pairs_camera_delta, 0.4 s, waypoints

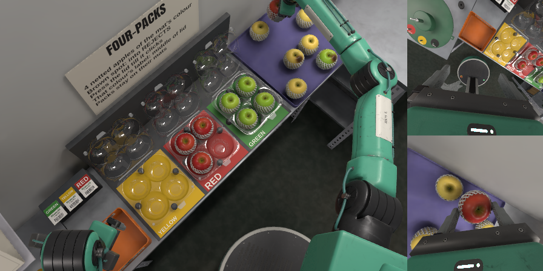R 280 -475 1284, -11 -3 99, 13 -99 -1, 75. L -209 255 745, 1 33 95, 40 -87 30, 110. Base. Camera 1193, 0 -32 -95

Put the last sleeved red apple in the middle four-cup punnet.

R: position x=-44 y=+131 z=-57 rotation rx=-5.7 ry=+0.5 rz=-2.1 grip=-3 | L: position x=+0 y=+0 z=+0 | base forward=+0 left=+0 turn_left=+0.0
